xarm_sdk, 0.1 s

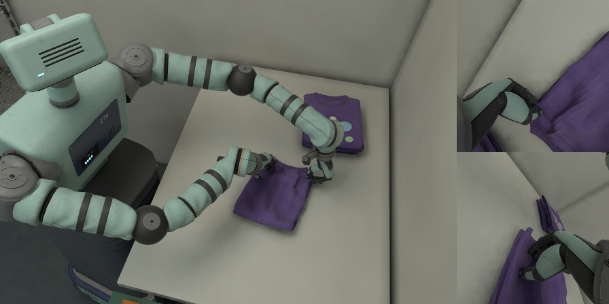R 490 245 24, 17 6 -98, 28 96 10, 30, tips 13 18 105, 18 60 105, 4 60 105. L 625 292 25, -51 -2 -86, -86 -3 51, 1, tips 13 -33 103, 17 -46 105, 3 -47 104. Base. Camera 695 -429 1018, -27 55 -79, 90 44 0
right.set_servo_cartesian([490.3, 245.4, 23.7, 174.0, 8.3, 163.1])
right.set_gripper_position(317)
right.move_thumb(12.7, 17.8, 104.8)
right.move_index(17.7, 60.5, 105.4)
right.move_middle(3.5, 60.5, 105.0)
left.set_servo_cartesian([625.2, 292.3, 25.2, 149.6, 0.0, -88.2])
left.set_gripper_position(7)
left.move_thumb(13.2, -33.0, 103.1)
left.move_index(17.1, -46.0, 104.5)
left.move_middle(3.2, -46.5, 103.6)
base.move(0.0, 0.0, 0.0)

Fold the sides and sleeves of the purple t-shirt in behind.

right.set_servo_cartesian([491.0, 245.0, 22.0, 173.9, 8.2, 163.0])
right.set_gripper_position(339)
right.move_thumb(13.7, 15.9, 104.5)
right.move_index(17.7, 60.6, 105.4)
left.set_servo_cartesian([629.5, 293.1, 25.8, 150.0, 0.2, -88.3])
left.set_gripper_position(0)
left.move_thumb(14.2, -41.9, 99.9)
left.move_index(16.8, -39.2, 101.9)
left.move_middle(3.3, -44.8, 102.8)
